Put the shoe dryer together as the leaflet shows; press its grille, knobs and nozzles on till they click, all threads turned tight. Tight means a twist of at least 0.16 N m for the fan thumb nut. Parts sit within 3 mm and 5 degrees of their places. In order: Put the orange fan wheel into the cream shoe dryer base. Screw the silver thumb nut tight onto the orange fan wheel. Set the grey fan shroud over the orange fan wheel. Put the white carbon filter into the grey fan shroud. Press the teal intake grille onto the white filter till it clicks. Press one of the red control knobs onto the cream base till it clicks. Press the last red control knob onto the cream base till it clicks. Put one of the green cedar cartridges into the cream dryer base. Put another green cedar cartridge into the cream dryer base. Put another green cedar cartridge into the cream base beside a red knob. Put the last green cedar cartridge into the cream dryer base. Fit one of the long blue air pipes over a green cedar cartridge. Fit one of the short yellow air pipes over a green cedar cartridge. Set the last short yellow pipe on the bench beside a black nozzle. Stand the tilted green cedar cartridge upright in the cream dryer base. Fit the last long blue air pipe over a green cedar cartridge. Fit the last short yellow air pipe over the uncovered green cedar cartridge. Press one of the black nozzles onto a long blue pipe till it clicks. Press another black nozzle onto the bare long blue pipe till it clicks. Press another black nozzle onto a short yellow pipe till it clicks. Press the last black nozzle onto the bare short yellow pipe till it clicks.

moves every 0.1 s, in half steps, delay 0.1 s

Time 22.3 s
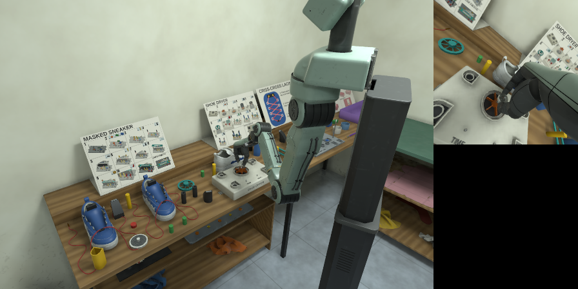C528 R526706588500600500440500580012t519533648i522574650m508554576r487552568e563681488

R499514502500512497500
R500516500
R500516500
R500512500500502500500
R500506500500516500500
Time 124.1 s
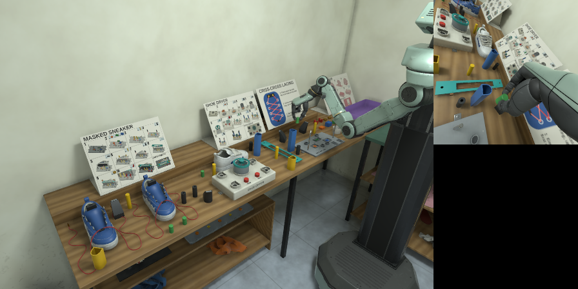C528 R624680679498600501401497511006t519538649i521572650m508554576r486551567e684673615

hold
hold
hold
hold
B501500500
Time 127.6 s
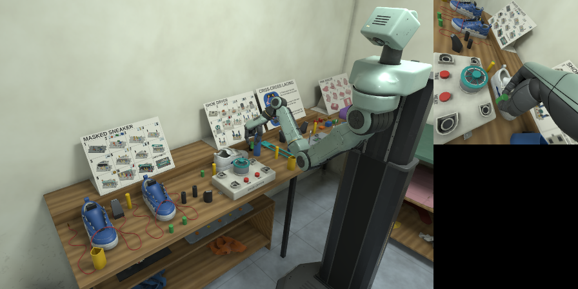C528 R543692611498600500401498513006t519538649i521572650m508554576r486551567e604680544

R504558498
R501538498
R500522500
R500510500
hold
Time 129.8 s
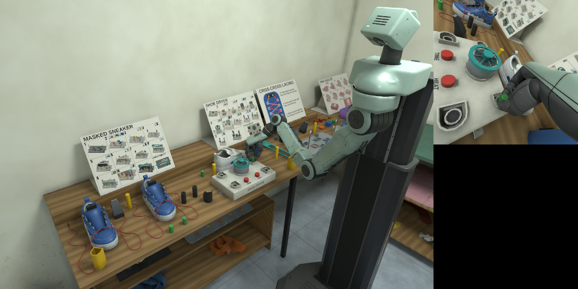C528 R545713611497600499401497514006t519538649i521572650m508554576r486551567e607685537

R500500500t501506498i501494498
R500498500t500502499i500498499
Rt500499500i500501500
hold
Rt500499500i500501500
Rt500499500i500501500
R500494500t500497500i499503500
R498486499t500494500i499507500m500499503r500499504
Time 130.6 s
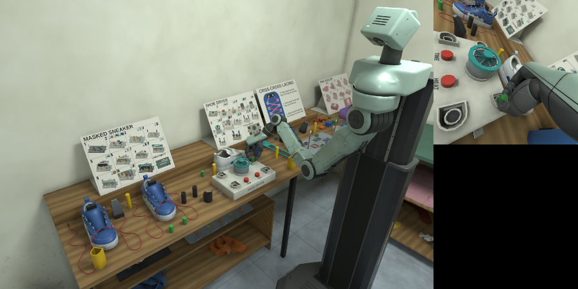C528 R545713611497600499401497514010t519535649i521574650m508554576r486551567e607685537

R498462499500502500500t500491500i498510500m500498505r500497507
R492440497500506500500t500492500i499509500m500499509r500497508
R463436493500514500500t500496500r500499507
R431446486500522500500m500501505r500500505
R409464483500526500500i500501500m500500503r500500504
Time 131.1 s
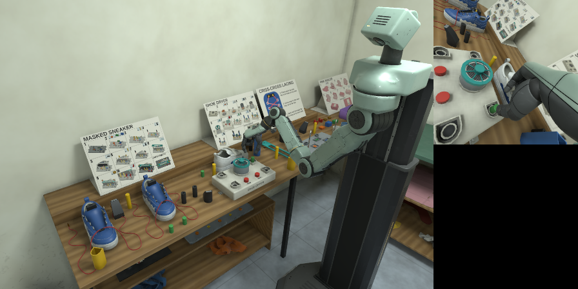C528 R539700610497600500402497522024t519526649i520586650m508552585r486548577e605684539

R401478482500526500500m500500503
R400484481500526500500r500500501
R400486481502526501500m500500502
R400486481503526500500
R400486481503526500500
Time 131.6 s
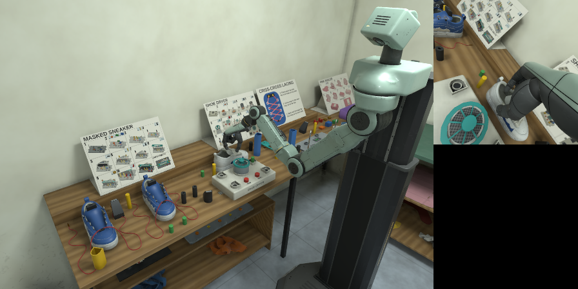C528 R512694605498600500411498546024t519526649i520587650m508552589r486548579e590680536

R400492481502526501500
R401502479502526501500
R403518481502526501500
R409536483502526501500
R423560486502526501500
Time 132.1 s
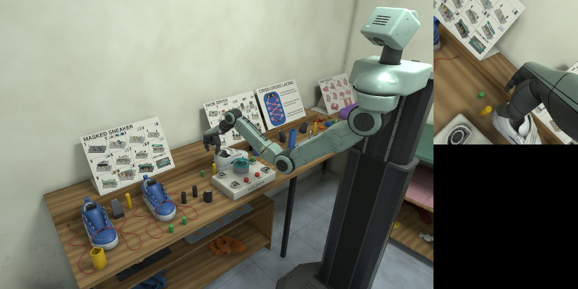C528 R487695600498600501424498565024t519526649i520587650m508552589r486548579e574672532

R439574488502524501500
R463572493503520502500
R484560495503514502500
R498542499
R503526500500502500500
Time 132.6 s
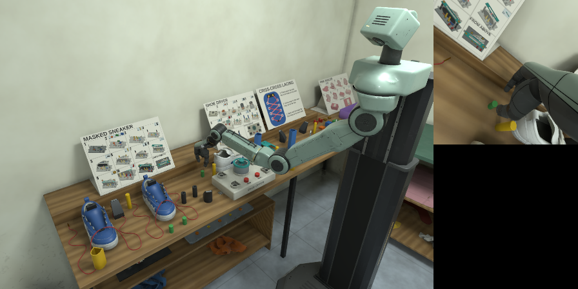C528 R472713597498600501439498579024t519526649i520587650m508552589r486548579e566669528

R502514501
R500506500
hold
hold
hold
R500524500t500503500i500495500
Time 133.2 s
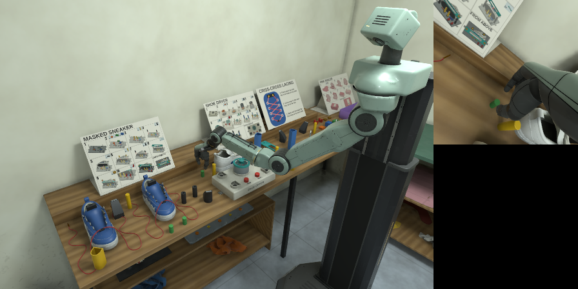C528 R473715597498600501439498579024t519526649i520587650m508552589r486548579e566670527

R500548500t500505500i500494500
R501550498502500501500i500494500
R501536498t500504500i501493500
R501524498t500504500i501494500
R500512500t500504500i501494500
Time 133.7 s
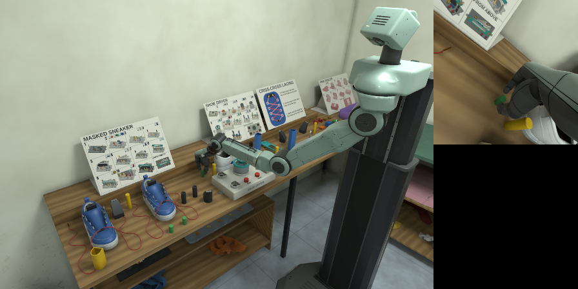C528 R473725597498600502439497579016t519531649i520580650m508552589r486548579e567671527

R500506500t500504500i501494500
Rt500504500i500494500
Rt500504500i500494500
Rt500501500i500497499
Rt501504499i501494498m500500499r500500499
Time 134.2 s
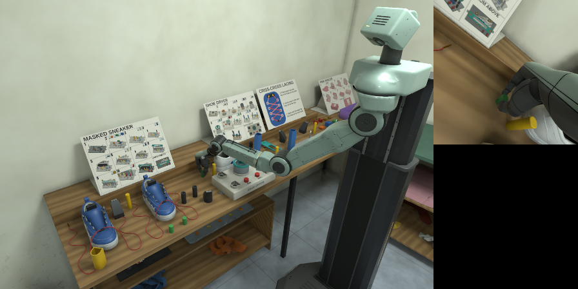C528 R473727597498600502439497579007t519536649i521572651m508552589r486548579e567671527

Rt501509498i502491497m500500496r500500496
Rt501510497
Rt501511497i502491497m500500496r500500496
Ri501490497m500500496r500500497
Rm500500496r500500497
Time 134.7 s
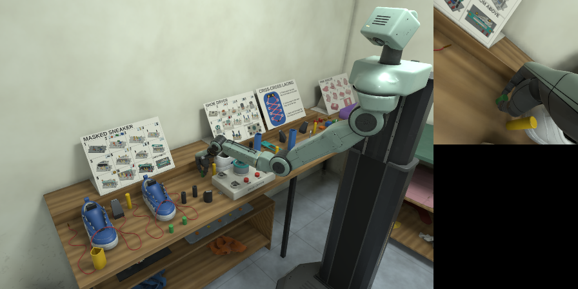C528 R473727597498600502439497579006t519537648i522571650m508552585r486548575e567671527

R500492500t501509498m500500496r500501497
R500452500501492498500
R504412498501484498500m500500496r500501497
R517398487500480500500
R532408474498478499500m500501497r500501497
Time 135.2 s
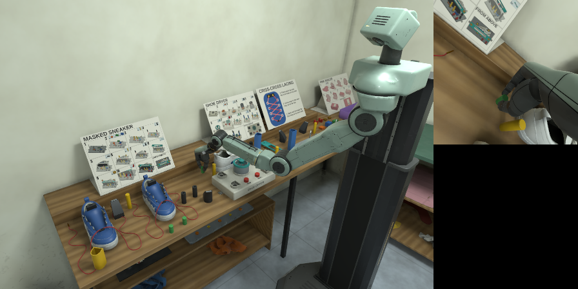C528 R473717597498600503435497575006t519536649i521570650m508553579r486549571e568671527

R550438462498478499500
R563466452498480499500
R575488441498478499500m500501499r500502499
R582498436498476499500
R570508445498480499500
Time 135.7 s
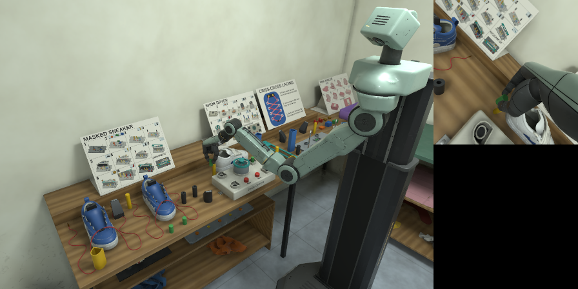C528 R485702587497600503422496563006t519536649i521570650m508554577r486550568e579681522

R552516459497484498500
R531522475497490498500
R512522491
R503514500
R500506500
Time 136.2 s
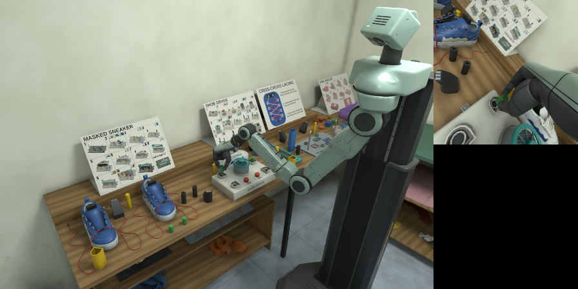C528 R499706576497600502414496551007t519536649i521570650m508554576r486552567e590689516

hold
hold
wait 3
R500514500
R497524500498500499500
R497518500
